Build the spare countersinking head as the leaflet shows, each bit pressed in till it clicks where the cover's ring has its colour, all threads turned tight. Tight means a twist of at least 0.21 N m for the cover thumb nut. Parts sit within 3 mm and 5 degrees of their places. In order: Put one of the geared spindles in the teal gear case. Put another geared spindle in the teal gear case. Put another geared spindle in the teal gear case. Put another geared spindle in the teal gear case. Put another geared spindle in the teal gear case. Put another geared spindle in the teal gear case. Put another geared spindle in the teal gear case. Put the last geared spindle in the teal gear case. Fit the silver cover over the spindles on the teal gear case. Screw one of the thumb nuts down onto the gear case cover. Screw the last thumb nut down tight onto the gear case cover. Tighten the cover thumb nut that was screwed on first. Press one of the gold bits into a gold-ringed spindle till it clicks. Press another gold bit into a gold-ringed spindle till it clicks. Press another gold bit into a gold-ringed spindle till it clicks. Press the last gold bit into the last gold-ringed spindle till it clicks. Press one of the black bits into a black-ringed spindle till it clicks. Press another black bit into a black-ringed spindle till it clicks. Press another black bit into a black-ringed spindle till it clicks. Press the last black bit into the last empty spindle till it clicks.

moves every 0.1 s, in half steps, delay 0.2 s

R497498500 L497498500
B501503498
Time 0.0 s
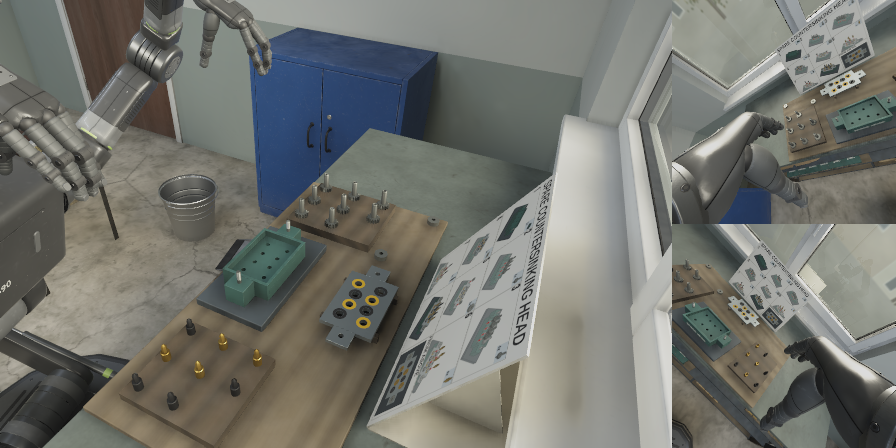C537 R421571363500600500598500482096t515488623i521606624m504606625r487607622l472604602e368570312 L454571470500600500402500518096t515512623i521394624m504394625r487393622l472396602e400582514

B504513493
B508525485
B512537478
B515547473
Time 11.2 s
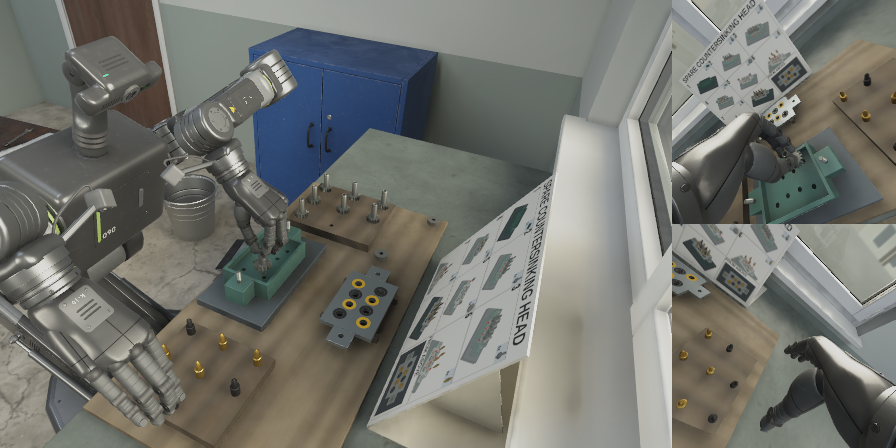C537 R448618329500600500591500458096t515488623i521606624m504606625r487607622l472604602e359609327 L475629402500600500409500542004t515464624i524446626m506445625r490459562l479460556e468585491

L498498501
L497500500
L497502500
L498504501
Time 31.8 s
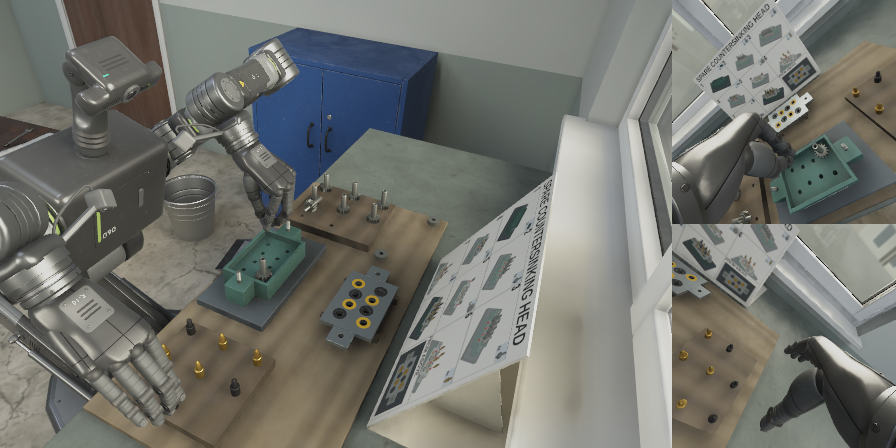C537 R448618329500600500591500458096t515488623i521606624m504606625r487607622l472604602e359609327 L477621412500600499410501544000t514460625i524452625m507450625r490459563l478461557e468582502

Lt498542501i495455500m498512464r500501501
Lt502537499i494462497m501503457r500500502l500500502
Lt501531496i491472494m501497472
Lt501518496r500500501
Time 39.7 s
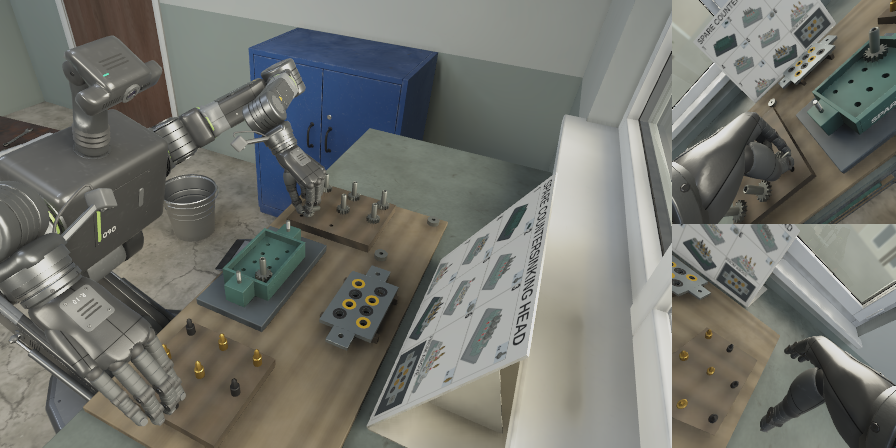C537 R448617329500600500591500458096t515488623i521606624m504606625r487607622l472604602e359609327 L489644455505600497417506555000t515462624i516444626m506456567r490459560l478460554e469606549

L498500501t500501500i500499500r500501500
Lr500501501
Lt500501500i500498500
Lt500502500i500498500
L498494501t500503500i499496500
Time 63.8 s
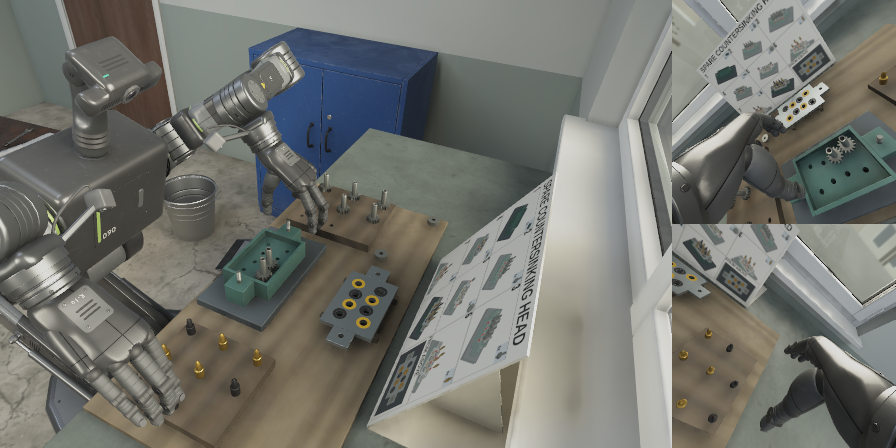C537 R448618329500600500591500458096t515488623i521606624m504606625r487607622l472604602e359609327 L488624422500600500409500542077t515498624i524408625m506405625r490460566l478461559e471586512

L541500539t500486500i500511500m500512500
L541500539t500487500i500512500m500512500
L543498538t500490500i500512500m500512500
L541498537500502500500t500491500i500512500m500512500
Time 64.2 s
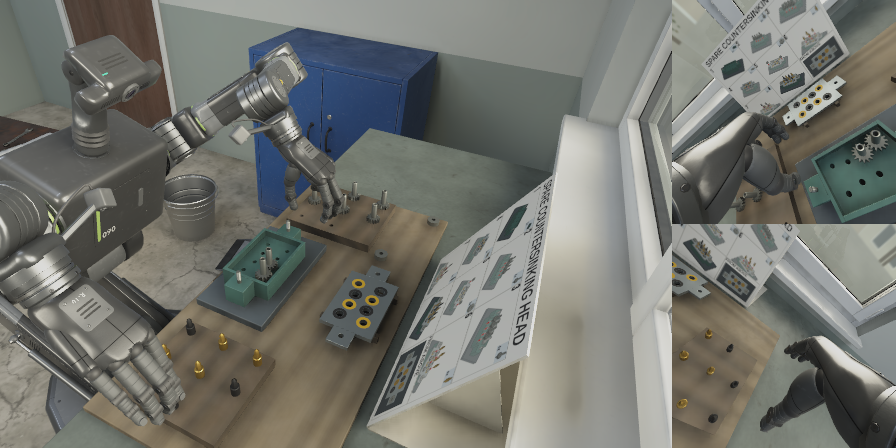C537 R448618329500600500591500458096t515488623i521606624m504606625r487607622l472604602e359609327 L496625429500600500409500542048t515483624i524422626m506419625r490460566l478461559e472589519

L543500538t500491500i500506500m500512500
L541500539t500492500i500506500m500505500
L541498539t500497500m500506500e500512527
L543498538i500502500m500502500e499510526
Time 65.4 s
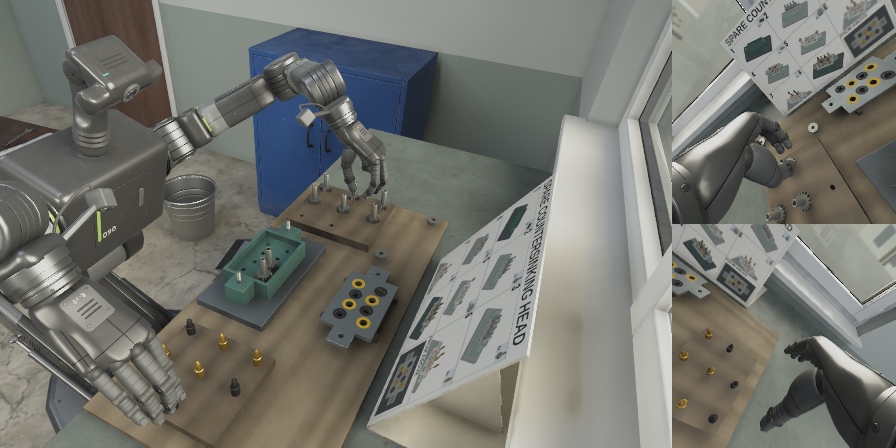C537 R448617329500600500591500458096t515488623i521606624m504606625r487607622l472604602e359609327 L521625451500600500410500543017t515469623i524438625m506437624r490460563l478461557e473598534

L529516526l501500499e499510513
L521520522t500501501i500499501m500499501r500501504l501500503
L512520513t500499500m501500500r500501502l501500502
L507524510t500501501m500499501r500500502l500500502
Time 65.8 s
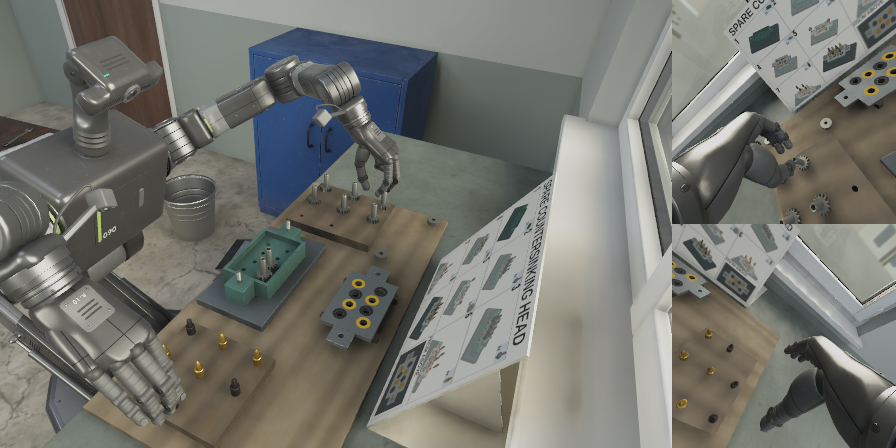C537 R448617329500600500591500458096t515488623i521606624m504606625r487607622l472604602e359609327 L527629456500600500410500544017t515469624i524438625m506437625r490459562l479461557e473601536

L505524506i500499500r500500502l500500501
L502526506
L500524503t500501500
L500522503
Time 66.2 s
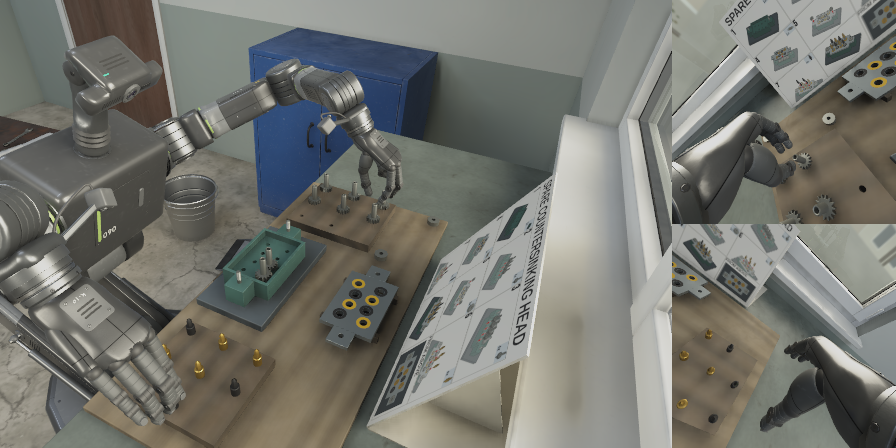C537 R448617329500600500591500458096t515488623i521606624m504606625r487607622l472604602e359609327 L529634457500600500410500544019t515470624i524436626m506436626r490460566l479461559e474603538

L498522501
L498522501
L498520501
hold
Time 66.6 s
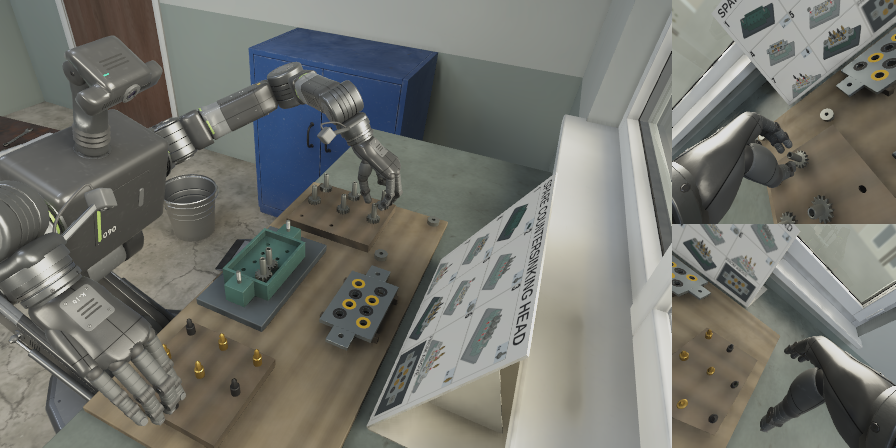C537 R448617329500600500591500458096t515488623i521606624m504606625r487607622l472604602e359609327 L529639457500600500410500544020t515470624i524436625m506436626r490460566l479461559e474605539

hold
L498498501
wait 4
L497498500
hold
L497498500
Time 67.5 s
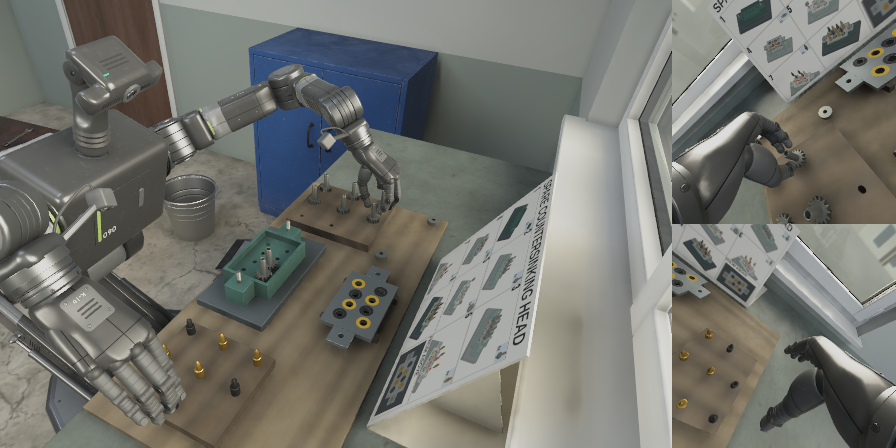C537 R448617329500600500591500458096t515488623i521606624m504606625r487607622l472604602e359609327 L529640457500600500410500544020t515470624i524436625m506436626r490460566l479461559e474606539

hold
hold
L498498501t500495500i500505500m500506500
L500500500
Li500506500m500506500
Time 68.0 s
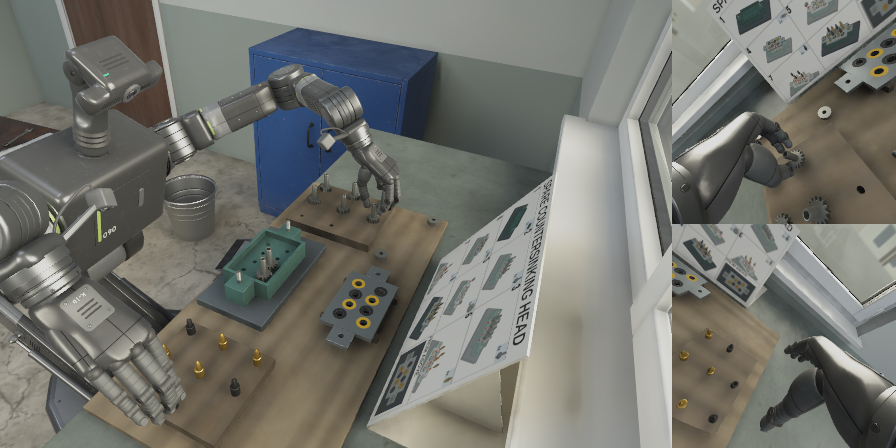C537 R448617329500600500591500458096t515488623i521606624m504606625r487607622l472604602e359609327 L529640457500600500410500544018t515470624i524437626m506437626r490460566l479461559e474606539

L498500501t500496500i500506500m500506500
Lt500496500i500506500m500506500
Lt500496500i500506500m500506500
Lt500497499i500502499m500501499
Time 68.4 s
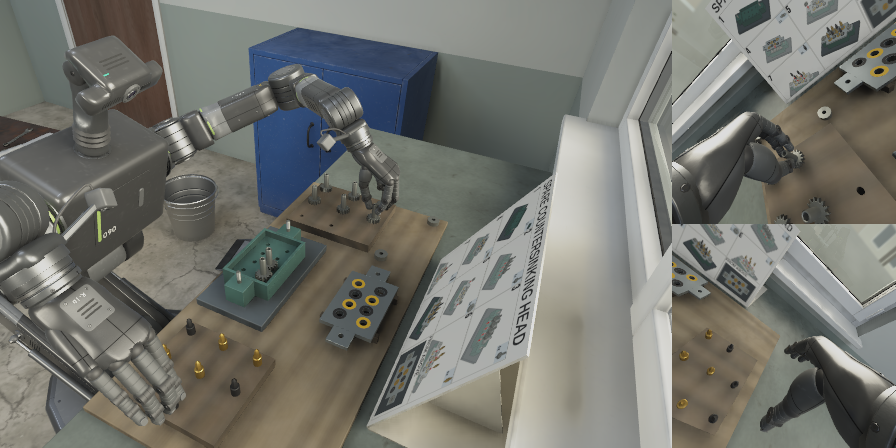C537 R448617329500600500591500458096t515488623i521606624m504606625r487607622l472604602e359609327 L529641457500600500410500544006t515465625i524444626m506445626r490460566l479461559e474606539

Lt501496498r500500498l500500499
Lr500500497l500500498
L498496501i499502499m500501499l500500497
L498490501r500500498
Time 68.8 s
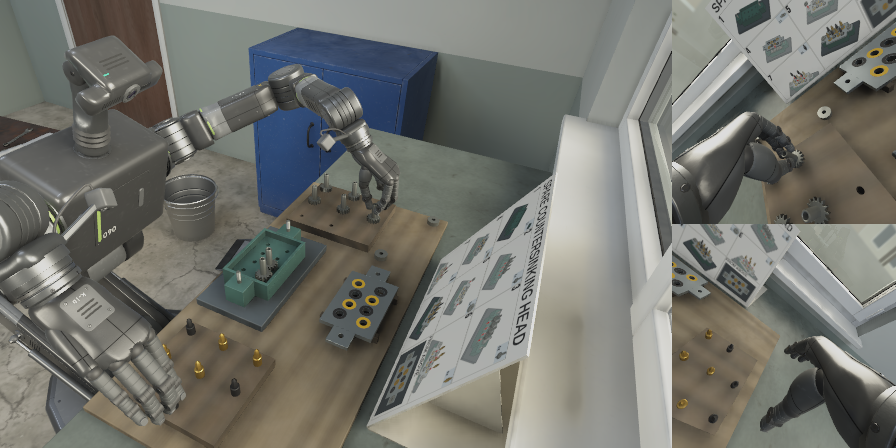C537 R448618329500600500591500458096t515488623i521606624m504606625r487607622l472604602e359609327 L529641457500600500410500544005t515464624i525444626m506445625r490460565l478461558e474606539

L498478501
L498462501e495482494
L497444500r500499499e493474490
L492422496e493468483
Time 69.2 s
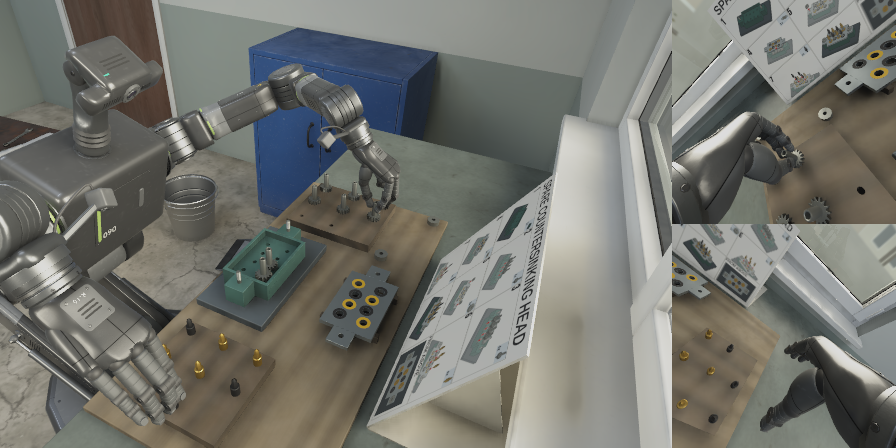C537 R449617329500600500591500458096t515488623i521606624m504606625r487607622l472604602e359609327 L529638457500600500410500544005t515464624i524444626m506445625r490460563l478461556e474605538

L482410489e492464476
L460416469e492460469
L436432450497498500500e491458464
L417460434e492462461
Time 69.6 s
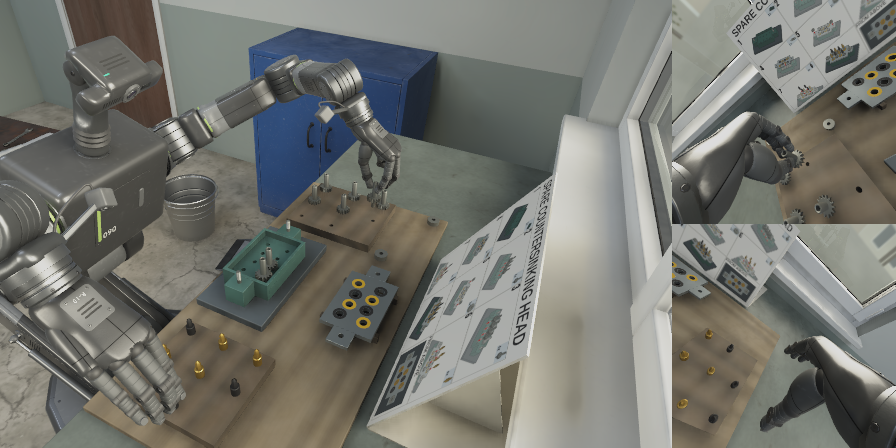C537 R448617329500600500591500458096t515488623i521606624m504606625r487607622l472604602e359609327 L526622454500600500410500544005t515464624i524444626m506446625r490459562l478461556e473598534

L410482430
L407496427
L406496428
L407498429e492468444
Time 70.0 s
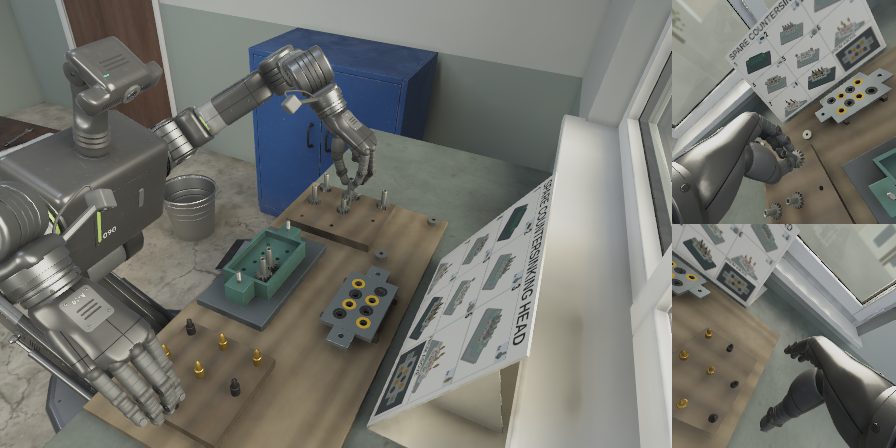C537 R448618329500600500591500458096t515488623i521606624m504606625r487607622l472604602e359609327 L507617438500600499410501543005t515464624i524444626m506446625r490459562l478461556e471591526

L406498428498500501500e488466439
L406498425e486466433
L411502429e487472431
L425526441e491484440
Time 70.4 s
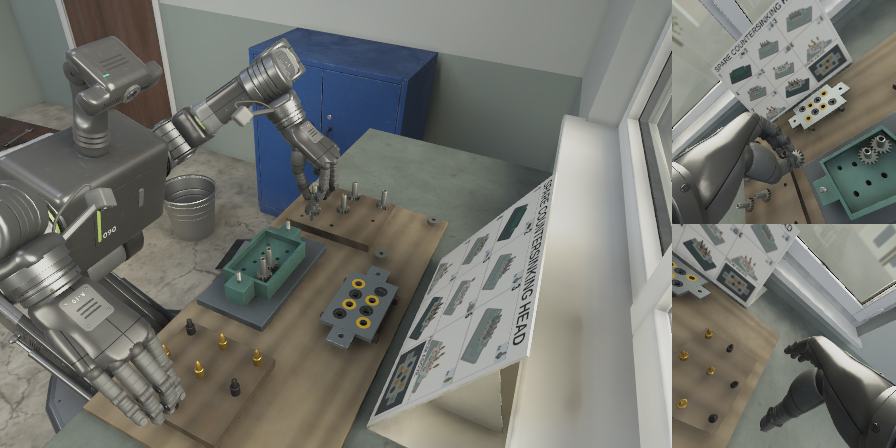C537 R448617329500600500591500458096t515488623i521606624m504606625r487607622l472604602e359609327 L491617425500600499410501543005t515464624i524444626m506446625r490459562l478461556e469584515

L443552459498498501500
L469560478
L488550494
L497530502
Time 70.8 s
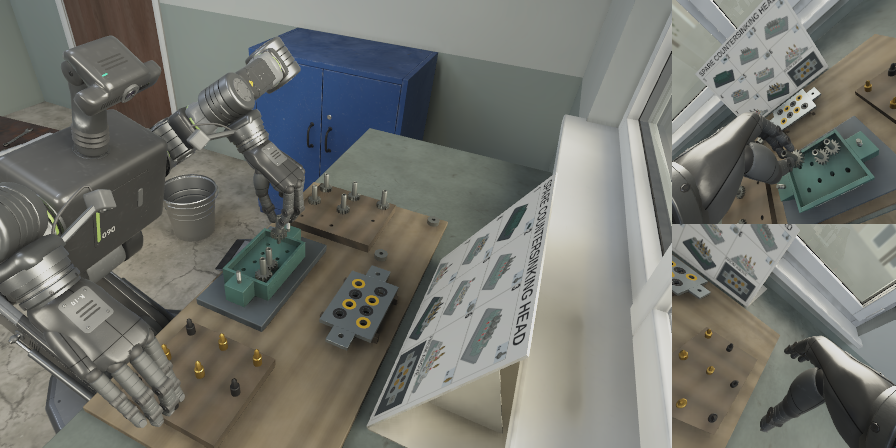C537 R448618329500600500591500458096t515488623i521606624m504606625r487607622l472604602e359609327 L479625415500600498409501542005t515464624i524444626m506446625r490459562l478461556e469583506

hold
L500500503
hold
hold
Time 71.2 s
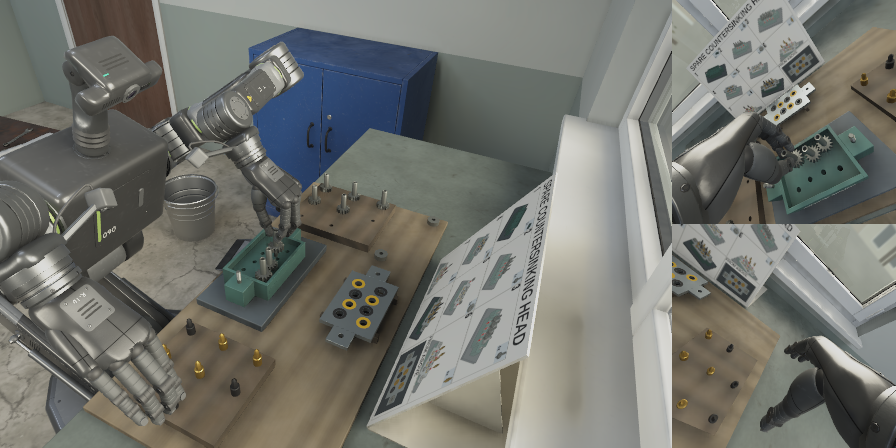C537 R448617329500600500591500458096t515488623i521606624m504606625r487607622l472604602e359609327 L479630415500600498409501542005t515464624i524444626m506446625r490459562l478461556e470585506

hold
hold
hold
hold
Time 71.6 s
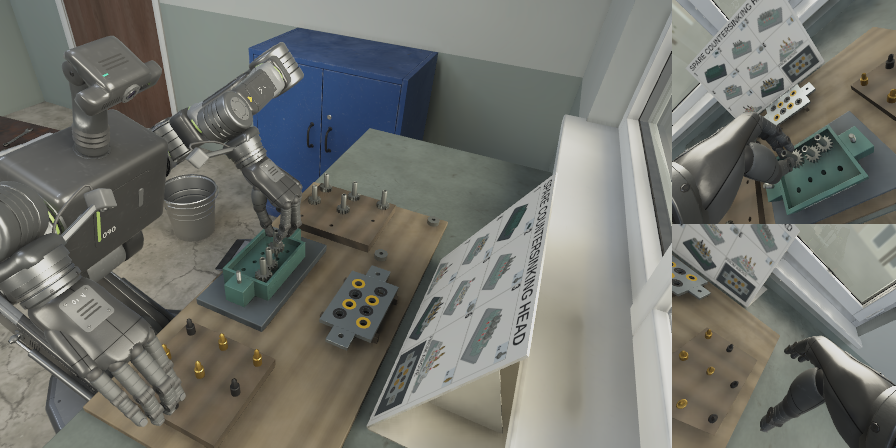C537 R448618329500600500591500458096t515488623i521606624m504606625r487607622l472604602e359609327 L479630415500600498409500542005t515464624i524444626m506446625r490459562l478461556e470585506

L498496504
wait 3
L501500504
L502502503
L502504503
L500504503
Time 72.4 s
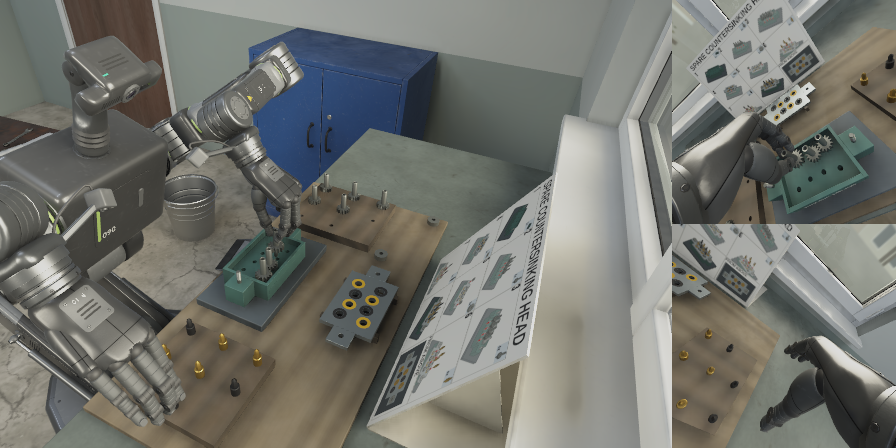C537 R448618329500600500591500458096t515488623i521606624m504606625r487607622l472604602e359609327 L479630415500600498409500542005t515464624i524444626m506446625r490459562l478461556e470585506

L500506503
L500506503499500498500
L495512504498500494500
L494516505497500492500
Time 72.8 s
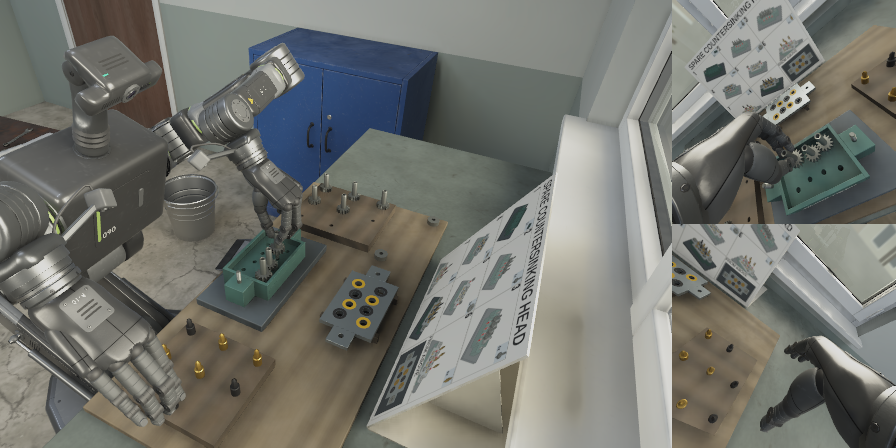C537 R448618329500600500591500458096t515488623i521606624m504606625r487607622l472604602e359609327 L480631415500600498409500542005t515464624i524444626m506446625r490459562l478461556e471585506

L494518505
L498516504498500497500
L500510503
Lt500498500i499504499m501500500l501499499
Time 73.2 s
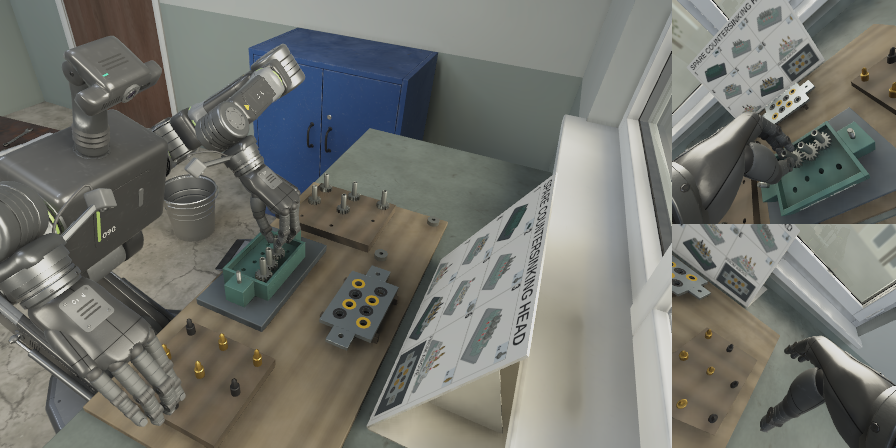C537 R448618329500600500591500458096t515488623i521606624m504606625r487607622l472604602e359609327 L479635416503600497409504542005t515464624i524444626m506446625r490459562l478461556e471586506

hold
hold
hold
Lt500498499i500501499
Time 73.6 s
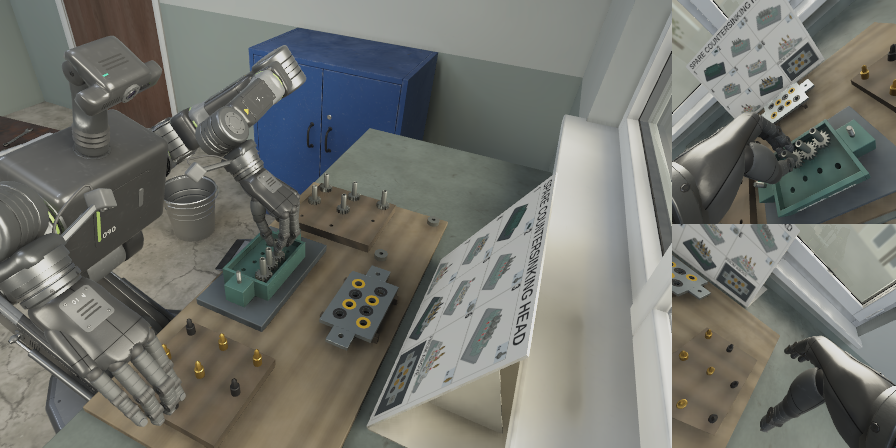C537 R448618329500600500591500458096t515488623i521606624m504606625r487607622l472604602e359609327 L479636416504600496409505542005t515465624i524444626m507445625r490459562l479460555e471586506

Lt500499500i500499500
L500496503t500501500m500499500
L500492503t500502500i500498500m500498500
L498472504t500503500i500498500m500497500e490486500
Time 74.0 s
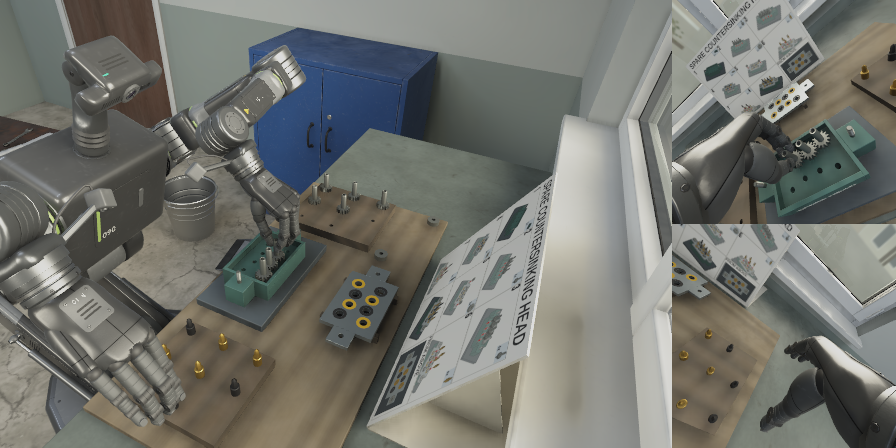C537 R448618329500600500591500458096t515488623i521606624m504606625r487607622l472604602e359609327 L479636416504600496409505542006t515465624i524443626m507445625r490459562l479460555e471586506

L501454509t500503500i500497500m500497500
L520452535500504500500t500505500i500494500m500493500r500500502l500500502
L543468565501506502500t500503500
L561484591501508502500t500501500r500501503e510528592
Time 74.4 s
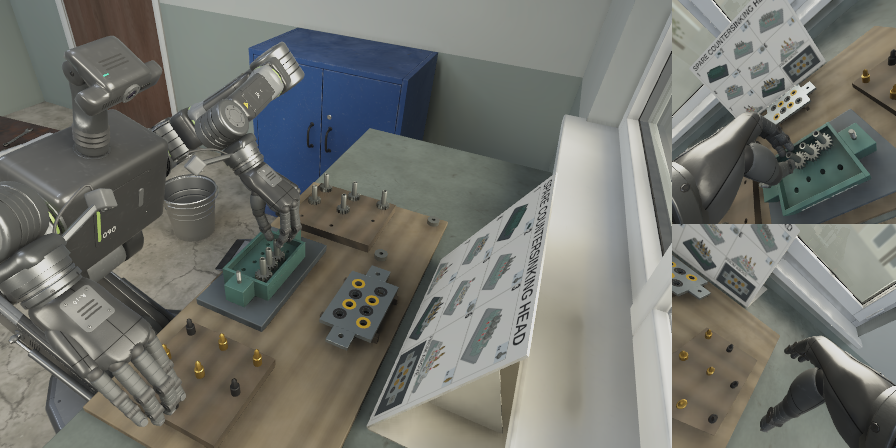C537 R448617329500600500591500458096t515488623i521606624m504606625r487607622l472604602e359609327 L479630416504600496409505542012t515468624i524441626m507442625r490459562l479460555e470584509

L564494599501508502500m499498500r500500502l500500502e506534597
L563498597501510502500r500500502e502540595
L562500596504508502500r500500501e499542587
L562500596504508502500l500501501e494542581
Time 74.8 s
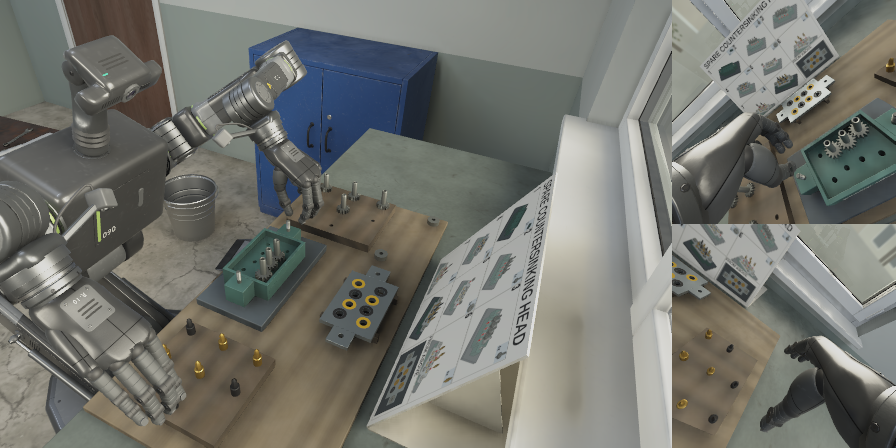C537 R449617329500600500591500458096t515488623i521606624m504606625r487607622l472604602e359609327 L491627433503600497412504547019t515470624i524436626m506436625r490459565l479460558e471591528

L563498597503508500500e489542580
L563502597501510502500e487544571
L561510591501510502500e487544561
L547532572501508502500
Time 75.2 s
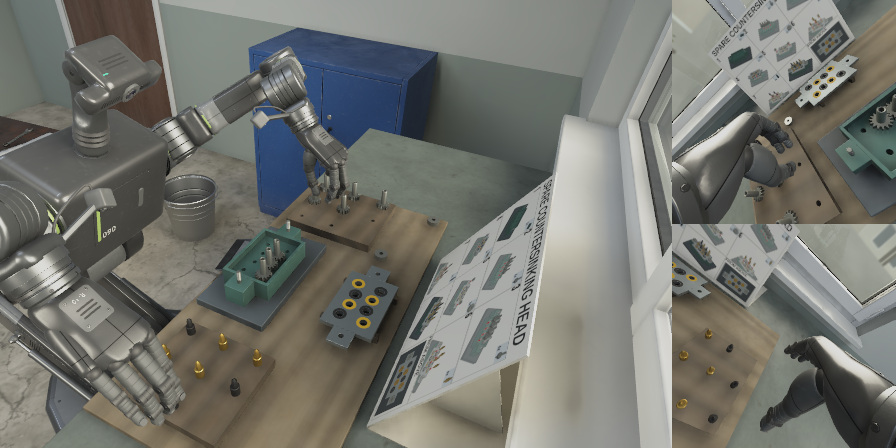C537 R448618329500600500591500458096t515488623i521606624m504606625r487607622l472604602e359609327 L503628452501600499415502552019t515470624i524436626m506436625r490459566l478461559e469599544

L531552547503506500500
L511558522503504500500
L503546508
L498524501
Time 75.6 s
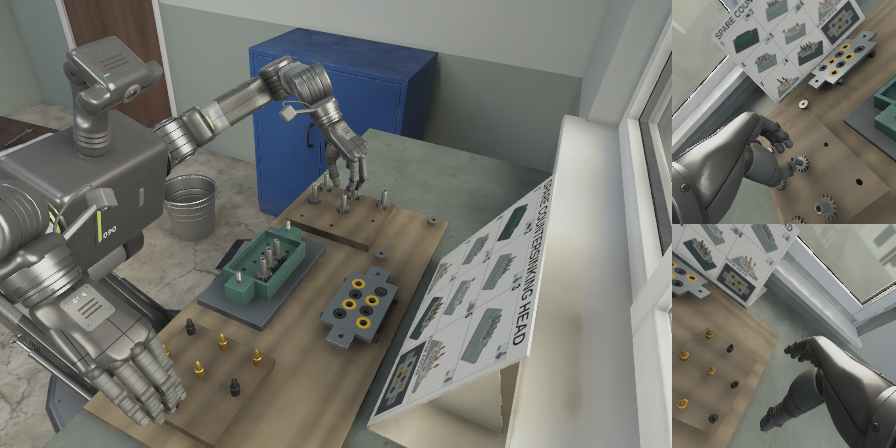C537 R448617329500600500591500458096t515488623i521606624m504606625r487607622l472604602e359609327 L512635465500600500418500557019t515470624i524436626m506436625r490459566l478461559e467607552

L497508500
hold
hold
hold
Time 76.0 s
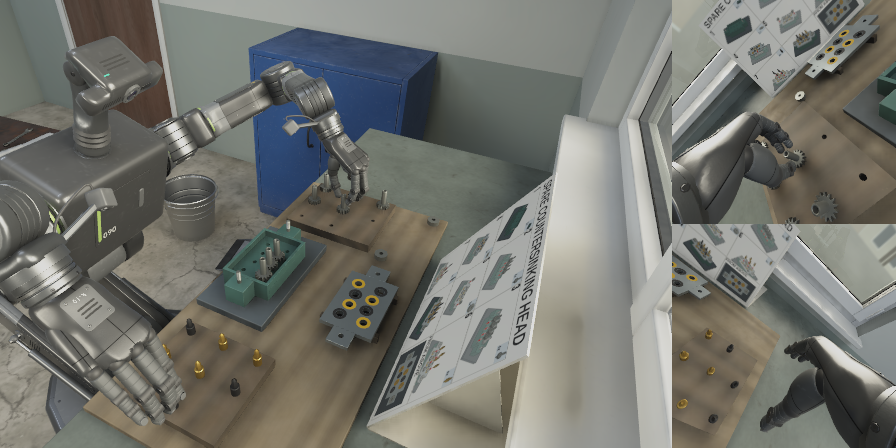C537 R448617329500600500591500458096t515488623i521606624m504606625r487607622l472604602e359609327 L512640465500600500418500557019t515470624i524436626m506436625r490459566l478461559e467609553

hold
hold
hold
L500498500
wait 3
L496498501t500497500i499504500m500503500
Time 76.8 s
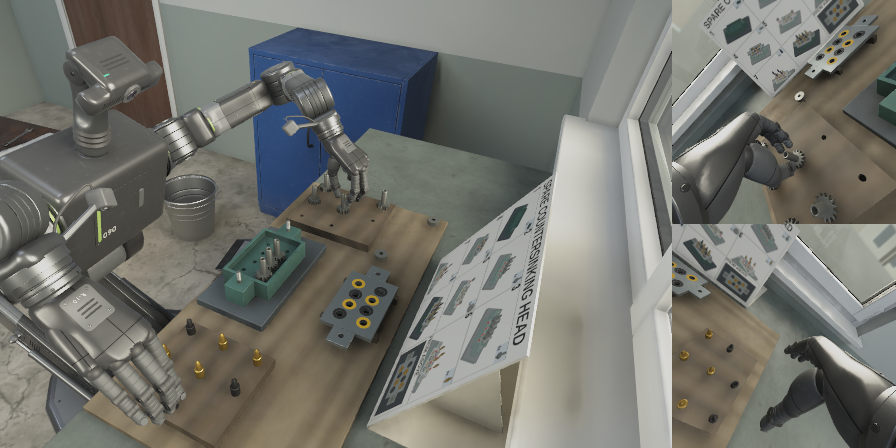C537 R448617329500600500591500458096t515488623i521606624m504606625r487607622l472604602e359609327 L512640465500600500418500557019t515470624i524436626m506436625r490459566l478461559e468609553

L496500501t500495500i499506500m500505500
Lt500495500i500506500
Lt500495500i500507500m500505500
Lt500495500i500506500m500505500
Lt500495500i500507500m500505500
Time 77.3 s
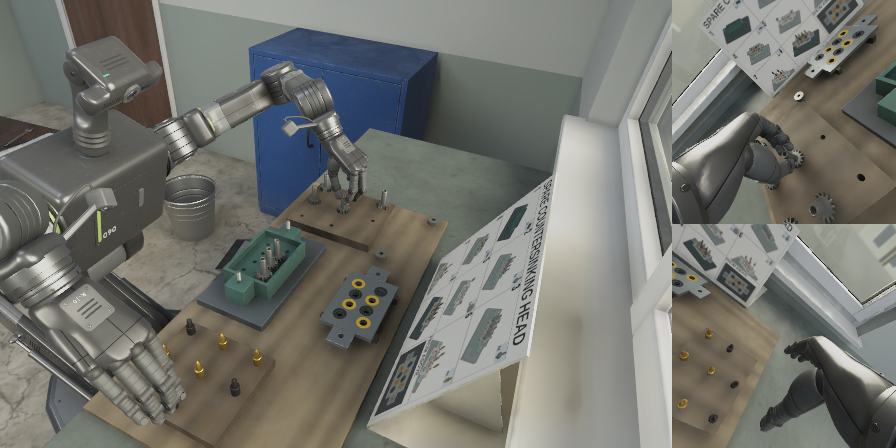C537 R448617329500600500591500458096t515488623i521606624m504606625r487607622l472604602e359609327 L512640465500600500418500557008t515465625i524443626m506441625r490459566l478461559e468609553

Lt500500499i500502499m500505500
Lt501495498i499504498m500501499
Li499503498r500500498l501500498
Lr500500497
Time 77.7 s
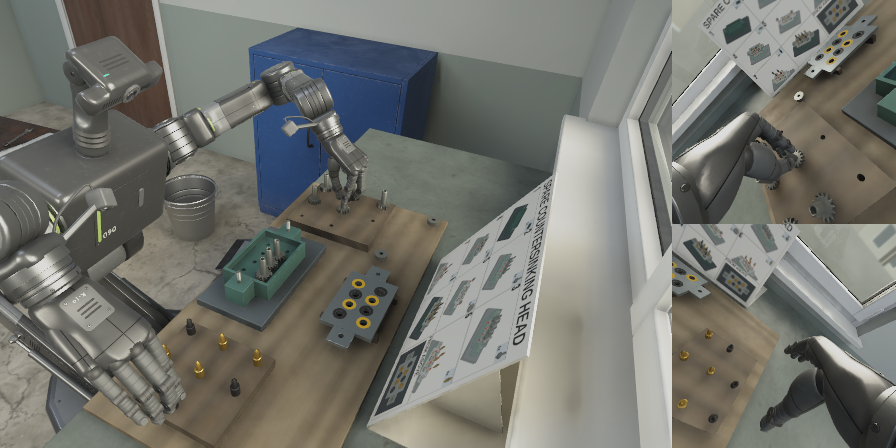C537 R448617329500600500591500458096t515488623i521606624m504606625r487607622l472604602e359609327 L512640465500600500418500557004t515465625i524448626m506445626r490459566l478461559e468609553

L498490501i500499499m500501499l500500497
L498480501i500499499r500500498l500499498
L498462501
L497446500e497476490
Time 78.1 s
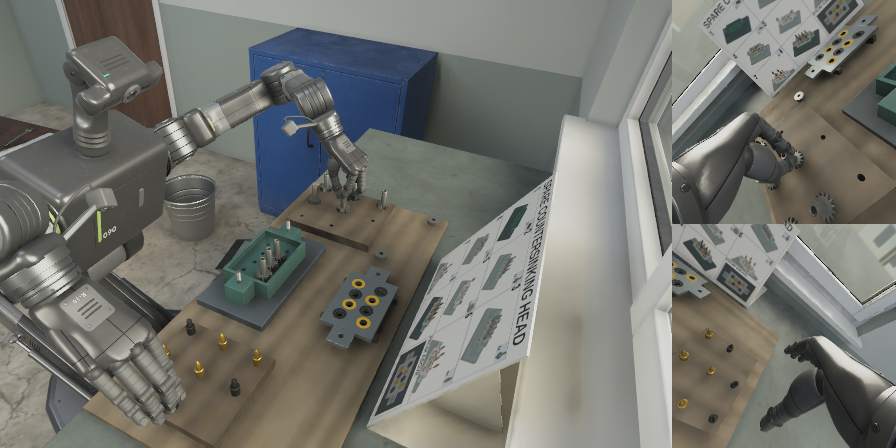C537 R448618329500600500591500458096t515488623i521606624m504606625r487607622l472604602e359609327 L512639465500600500418500557004t514465625i523449626m506444625r490460563l479461556e468608552

L495426496500498500500e497464482
L487414485500496500500e499456471
L472416461499492498500e501448457
L456434436499490498500
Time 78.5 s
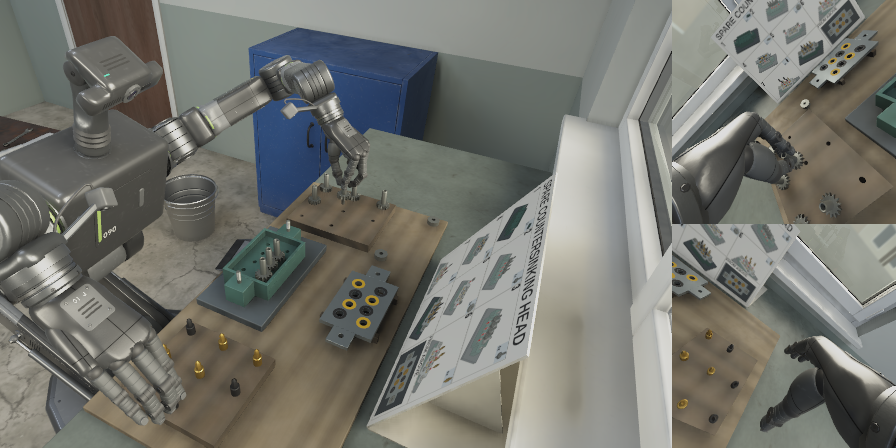C537 R448617329500600500591500458096t515488623i521606624m504606625r487607622l472604602e359609327 L510624463500600500417500556004t514465625i523449626m506444625r490460562l479460556e467602549

L443458415497490500500
L436480405498492501500
L434496405500492500500e507456418
L434498405499492498500e501454416
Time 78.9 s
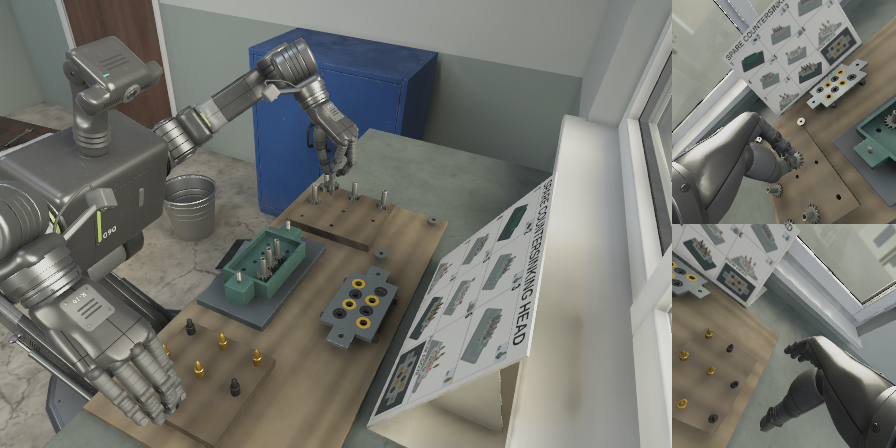C537 R448618329500600500591500458096t515488623i521606624m504606625r487607622l472604602e359609327 L501617448500600499414501551004t514465625i523449626m506444625r490460562l479460556e469593537

L434498405497492500500e495456412
L435502407497492500500
L446526423497492500500
L462550444497492500500
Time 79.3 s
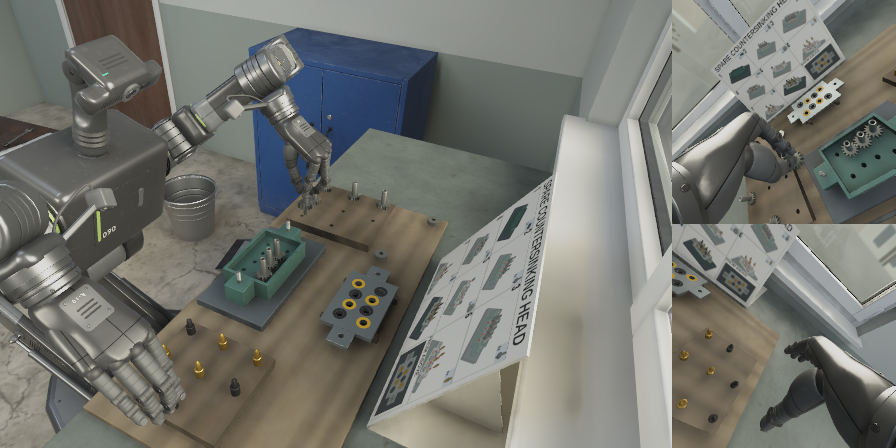C537 R448618329500600500591500458096t515488623i521606624m504606625r487607622l472604602e359609327 L489618429501600498411501546004t514465625i523449626m506444625r490460562l479460556e468584520

L480558472498494501500
L491548491
L498528504
L498512504e500500500
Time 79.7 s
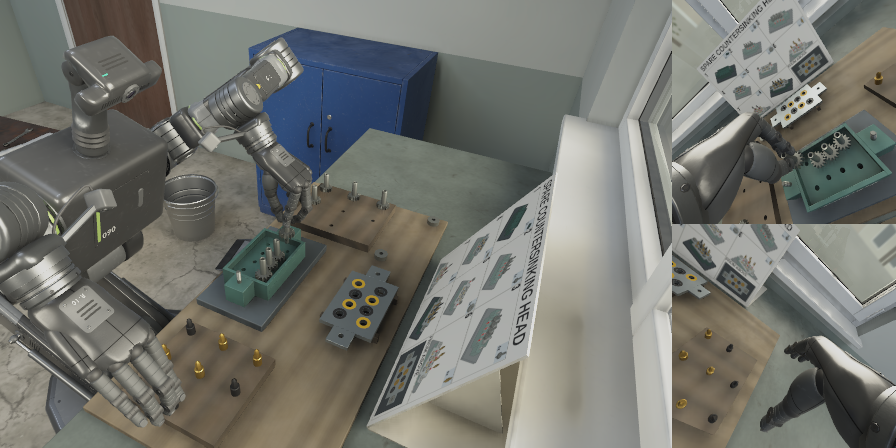C537 R448618329500600500591500458096t515488623i521606624m504606625r487607622l472604602e359609327 L484628421501600498409502542004t514465625i523449626m506444625r490460562l479460556e470585512

hold
hold
hold
hold
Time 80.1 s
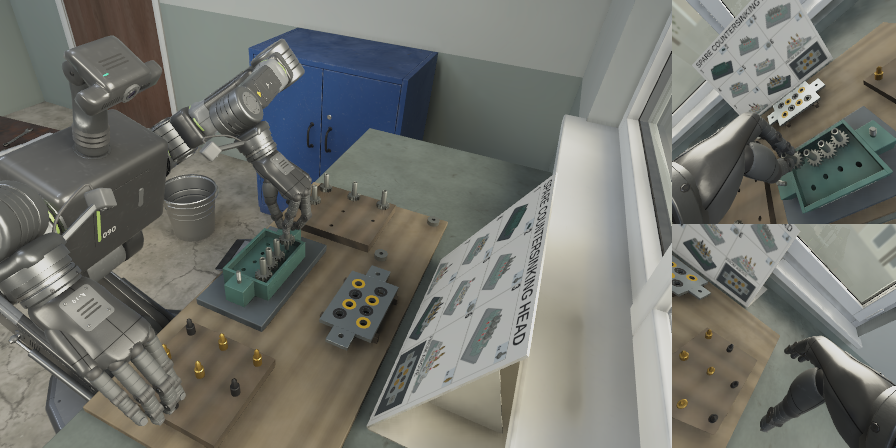C537 R448617329500600500591500458096t515488623i521606624m504606625r487607622l472604602e359609327 L483629421501600497409502542004t514465625i523449626m506444625r490460562l479460556e470585512

hold
hold
L499498506
hold
hold
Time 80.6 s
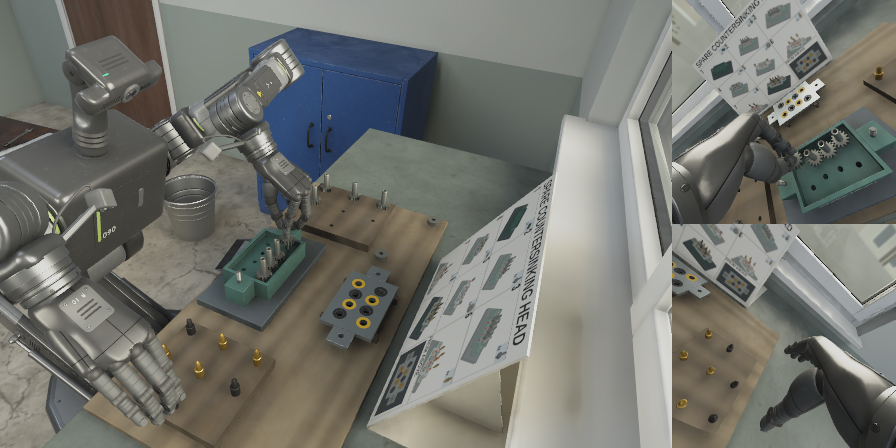C537 R448618329500600500591500458096t515488623i521606624m504606625r487607622l472604602e359609327 L484629421501600497409502542004t514465625i523449626m506444625r490460562l479460556e470585512

hold
L498498501
L500500500
L500502500
hold
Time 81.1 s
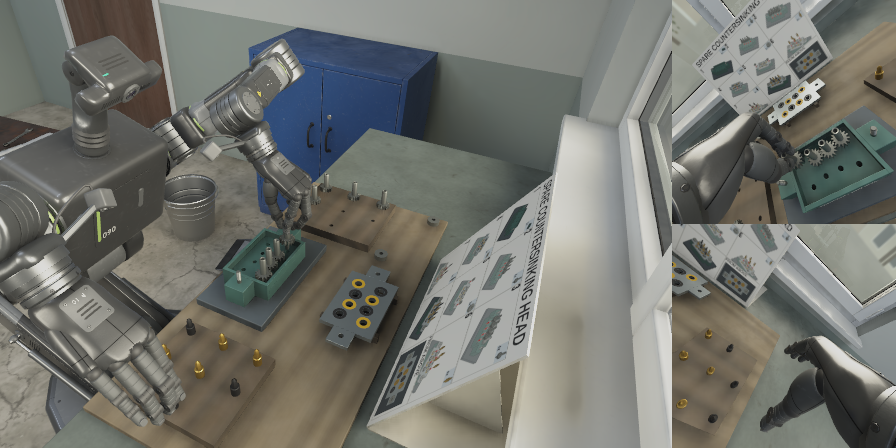C537 R448618329500600500591500458096t515488623i521606624m504606625r487607622l472604602e359609327 L484630421501600497409502542004t514465625i523449626m506444625r490460562l479460556e470585512

L498504501
L498506501
L497512502500500497500
L497516502502500496500
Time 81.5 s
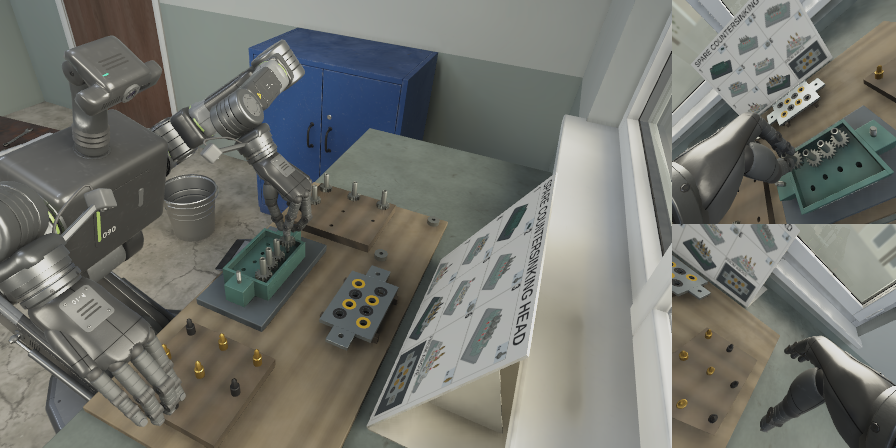C537 R448618329500600500591500458096t515488623i521606624m504606625r487607622l472604602e359609327 L484631421501600497409502542004t514465625i523449626m506444625r490460562l479460556e470585512

L497520502
L498518501
hold
L500502503
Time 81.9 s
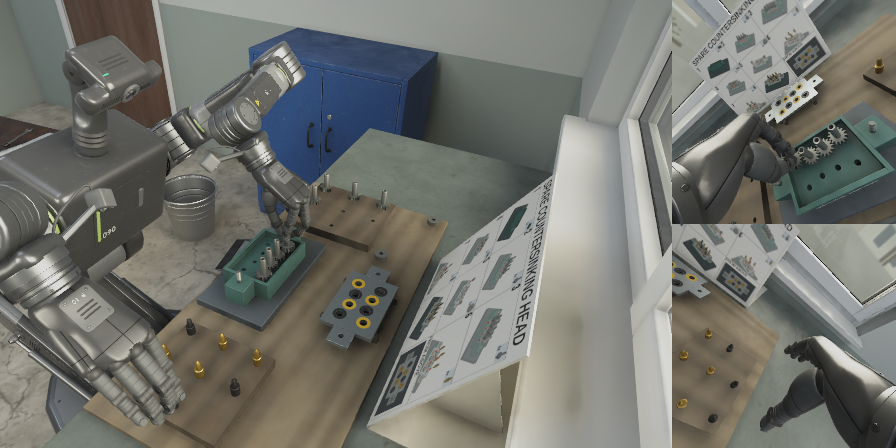C537 R448618329500600500591500458096t515488623i521606624m504606625r487607622l472604602e359609327 L483635420502600499409503542004t514465625i523449626m506444625r490460562l479460556e471586511

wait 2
Lt501497499m500501500
L500496503t500501500m500501500
Lm500499500
Lt500501500i500498501m500498500
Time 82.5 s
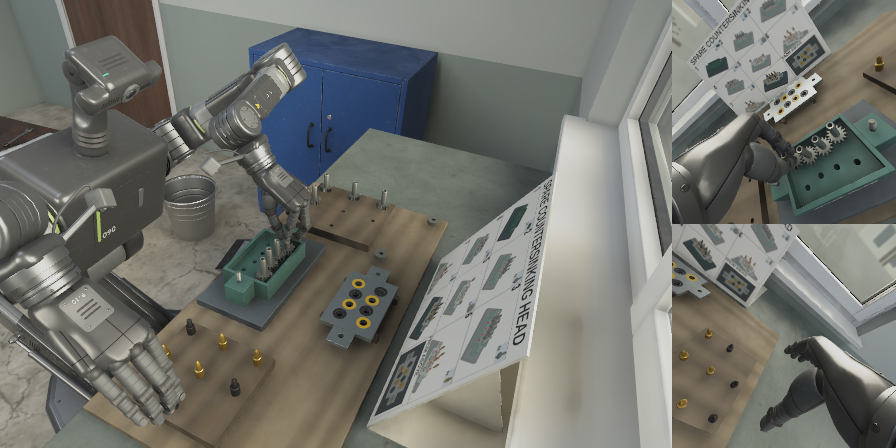C537 R448618329500600500591500458096t515488623i521606624m504606625r487607622l472604602e359609327 L483635420502600499409503542004t514465625i523449626m506444625r490460562l479460556e471587511

Lt500501500i500494502m500497500
Lt500502500i501491502m500496500
Lt501506500i500487500m500493500r500500501l500500501
Lt501504499m500495500r500500502l500500502
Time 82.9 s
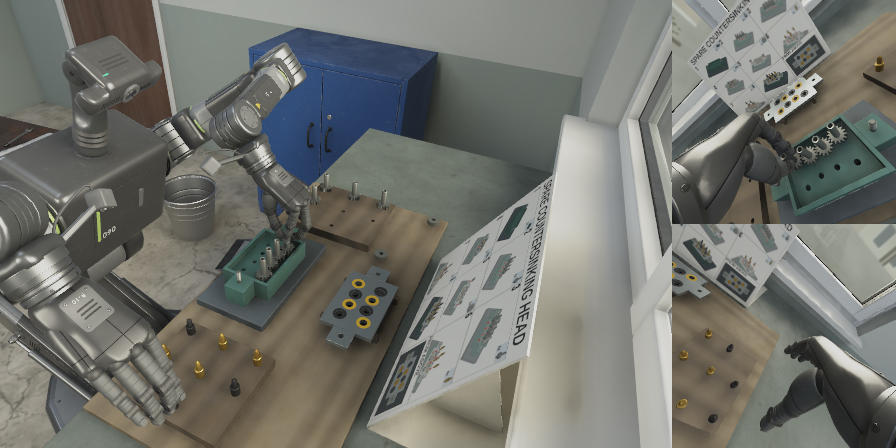C537 R448618329500600500591500458096t515488623i521606624m504606625r487607622l472604602e359609327 L484635420502600499409503542009t514467625i523446627m506442625r490460562l479460556e471586511

Lt501501499
Li500498499r500500502l500500502
Lt500499500r500500502
L500496503l500501501
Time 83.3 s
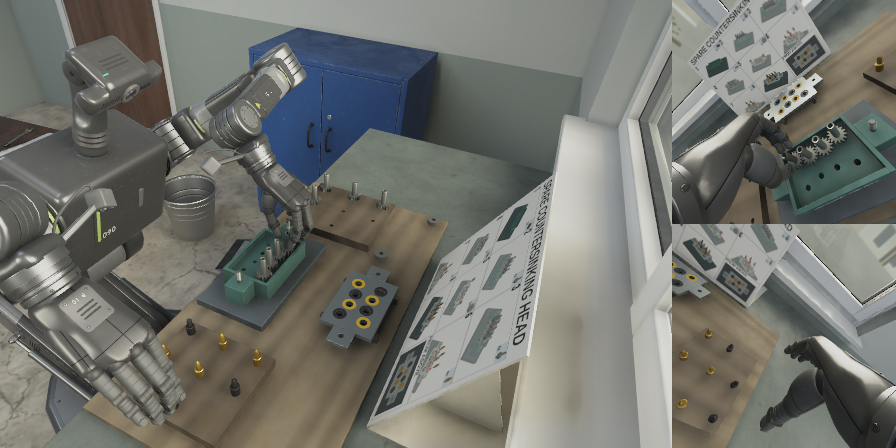C537 R448618329500600500591500458096t515488623i521606624m504606625r487607622l472604602e359609327 L484635421502600498409503542020t515471624i523436626m506437625r490460564l479460558e471586511

L500484503
L498464504
L501456522
L510464555e491494549
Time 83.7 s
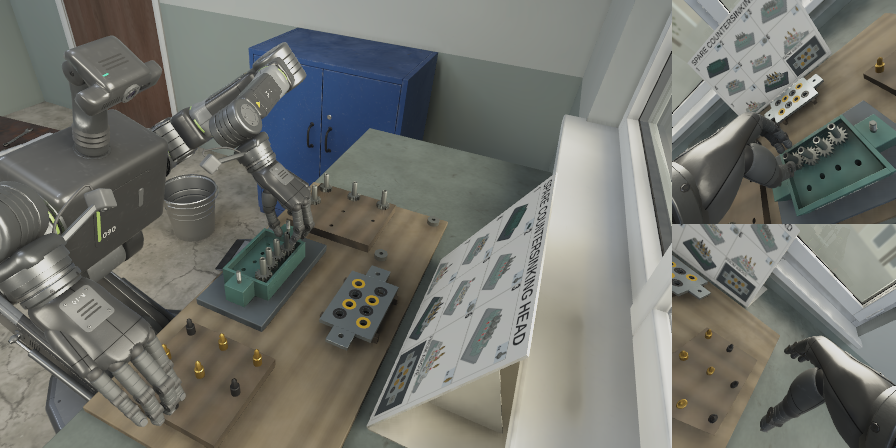C537 R448618329500600500591500458096t515488623i521606624m504606625r487607622l472604602e359609327 L484632421502600498409503542019t515471624i523436625m506437625r490460566l478461559e471586511

L519478585
L524488601501500502500
L523496607
L523500607e489534597
